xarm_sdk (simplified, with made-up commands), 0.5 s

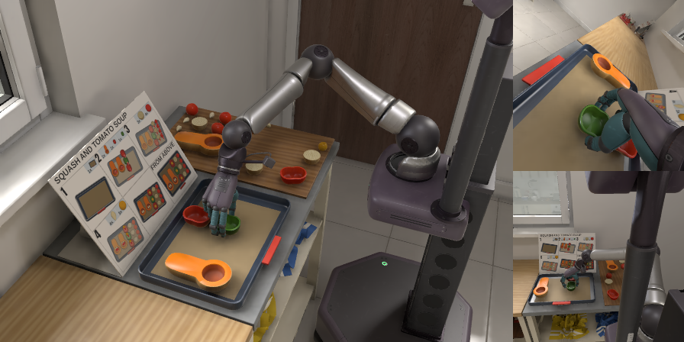R 482 351 31, 0 0 -100, 1 100 0, 60, tips 15 9 124, 24 83 125, 6 84 125, -10 41 61, -22 41 56. Base. Camera 33 1331 1080, 27 -73 -63, -93 -36 1
arm.set_servo_cartesian([482.1, 351.3, 31.4, -180.0, 0.3, 179.4])
arm.set_gripper_position(528)
arm.move_thumb(15.1, 8.9, 124.2)
arm.move_index(24.0, 83.5, 125.3)
arm.move_middle(6.3, 83.5, 125.3)
arm.move_ring(-9.9, 41.1, 61.0)
arm.move_little(-22.0, 40.6, 55.6)
base.move(0.0, 0.0, 0.0)

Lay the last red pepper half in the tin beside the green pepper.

arm.set_servo_cartesian([461.3, 298.4, 87.4, -180.1, -0.2, 184.9])
arm.set_gripper_position(524)
arm.move_thumb(15.0, 8.9, 124.2)
arm.move_index(24.0, 83.7, 125.3)
arm.move_middle(6.3, 83.7, 125.3)
arm.move_ring(-9.9, 41.1, 64.2)
arm.move_little(-21.9, 40.6, 57.2)
base.move(0.0, -0.2, 0.0)
